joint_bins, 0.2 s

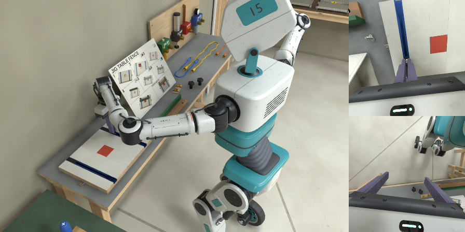R joints 155 68 -114 111 126 -115 46, 310 -340 292, -1 0 -100, 0 100 0, 128. L joints 82 56 -76 78 85 -97 37, 521 398 44, -1 0 -100, -28 96 0, 6. Torso joints 329. Base. Camera -398 930 965, 53 -56 -63, -72 -69 0

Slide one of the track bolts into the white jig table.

128 128 128 128 128 128 128 255 129 121 128 115 126 128 121 0 128 128 128 128
